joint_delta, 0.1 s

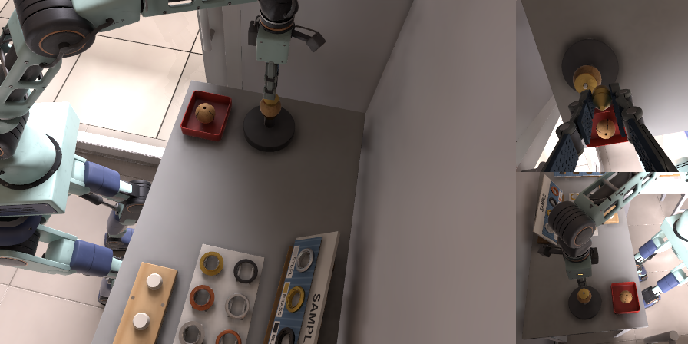R joints 8 36 30 69 -18 80 -146, 591 100 221, -1 -1 -100, -22 -98 1, 23. Torso joints 331. Camera 512 -493 952, 5 46 -89, 100 -6 2

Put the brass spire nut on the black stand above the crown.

R480515511468493518475477
